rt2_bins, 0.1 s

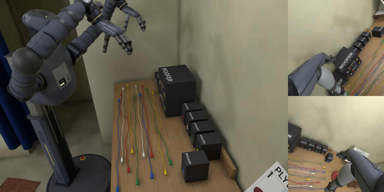R 505 -96 604, 0 0 -100, 100 0 0, 96, tips 15 -12 123, 21 106 124, 4 106 125, -13 107 122, -28 104 102. L 453 352 574, 0 0 -100, -100 0 0, 96, tips 15 12 123, 21 -106 124, 4 -106 125, -13 -107 122, -28 -104 102. Base. Camera 843 -925 915, -23 82 -53, 97 23 -7

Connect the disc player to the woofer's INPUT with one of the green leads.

0 128 128 128 128 128 128 0 128 128 128 128 128 128 128 128 128 128 128 128 128 128 128 128 128 128 128 128 128 0 128 128 128 128 128 128 128 128 128 128 128 128 128 128 128 140 128 141
